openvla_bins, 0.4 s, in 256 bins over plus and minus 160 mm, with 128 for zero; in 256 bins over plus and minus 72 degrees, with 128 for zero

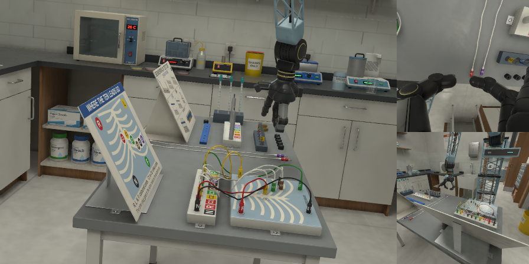R 271 -13 1712, -11 94 34, -1 -34 94, 24, tips 0 -24 158, 30 124 157, 0 23 160, -30 124 157. Camera 1298, 9 -97 -24

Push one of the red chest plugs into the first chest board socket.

149 168 166 127 143 132 41 128 128 128 128 128 128 128 128 128 128 128 128
